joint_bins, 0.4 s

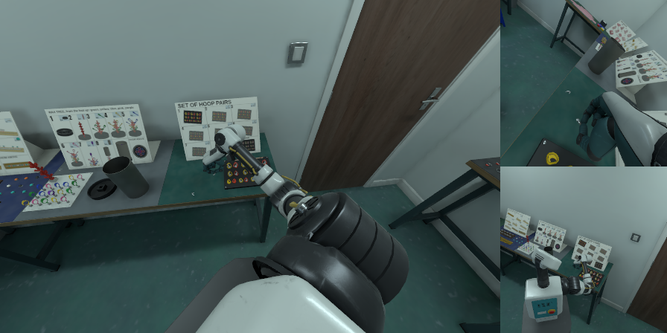R joints 21 32 94 58 -87 -41, 498 -332 79, 0 0 -100, 67 74 0, 0, tips 17 38 106, 19 52 108, 7 44 65, -10 42 58, -21 41 53. Torso joints 412. Base. Head -48 47. Camera 46 -65 664, 45 -51 -74, -75 -66 0

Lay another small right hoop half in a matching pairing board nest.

128 128 128 128 128 128 0 128 128 128 128 128 128 128 128 128 128 128 128 128 128 128 128 107 110 131 128 128
